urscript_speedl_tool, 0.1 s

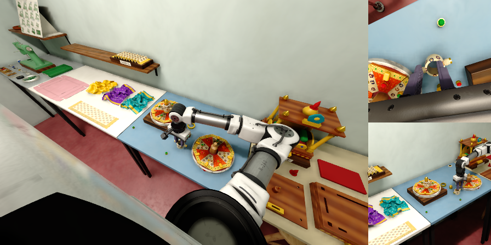R -25 582 375, 0 100 -1, -80 1 59, 29. Base. Camera 1452, 0 74 67, 100 0 0

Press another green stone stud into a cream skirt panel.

speedl(in_tool([0.193, 0.104, 0.043, -0.02, 0.02, -0.11]), a=5)
rq_move(188)
set_base([0.000, 0.000, 0.00])
